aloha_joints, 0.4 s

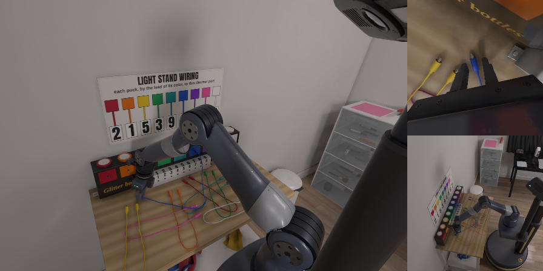R joints -21 61 64 7 44 -28, 617 232 21, 14 15 -98, 70 -72 0, 30. Torso joints 445. Base. Camera -84 386 712, 73 -49 -49, -53 -85 5
[-0.361, 1.070, 1.125, 0.126, 0.762, -0.495, 0.27, 0.445, 0.000, 0.000, 0.000]

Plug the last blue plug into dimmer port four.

[-0.360, 1.078, 1.129, 0.135, 0.743, -0.503, 0.00, 0.445, 0.000, 0.000, 0.000]
